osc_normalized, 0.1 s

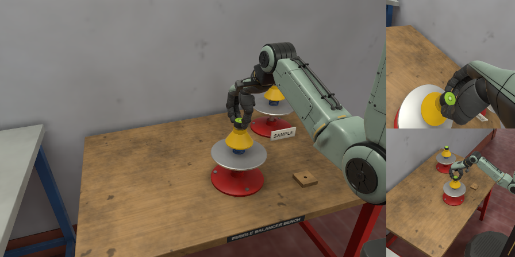R 496 88 242, 0 0 -100, 98 20 0, 31, tips 20 30 148, 32 80 150, 9 81 150, -13 51 67. Base. Camera -241 351 669, 85 -13 -51, -17 -98 -4

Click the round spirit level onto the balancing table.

[0.000, 0.000, 0.000, 0.000, 0.000, 0.000, 0.73, 0.000, 0.000, 0.000, 0.000, 0.000, 0.000, 0.000, 0.000, 0.000, 0.000, 0.000, 0.000, 0.000, 0.000, 0.000]
